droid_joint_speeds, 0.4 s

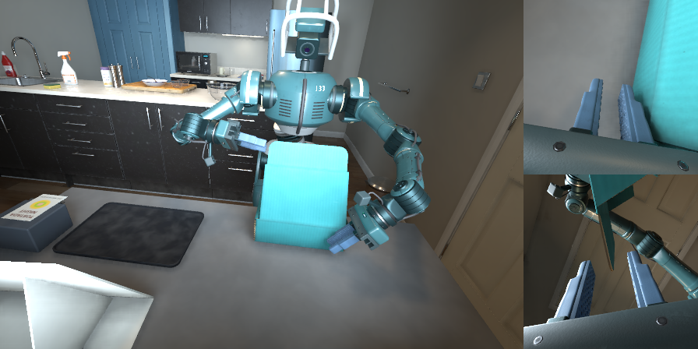R joints 40 50 -29 104 127 -59 85, 472 -127 240, 13 98 -15, -79 1 -61, 36. L joints 74 19 -75 42 114 -70 -76, 630 80 50, 3 -67 -74, -100 -3 -2, 18. Torso joints 336. Base. Camera 1108 -86 477, -89 -5 -46, -8 99 5

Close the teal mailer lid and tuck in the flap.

[0.11, -0.19, -0.18, 0.01, -0.21, 0.15, 0.13, 0.67, 0.00, 0.00, 0.00, 0.01, 0.00, 0.00, 0.00, 0.83, 0.000, 0.000, 0.000, 0.000]
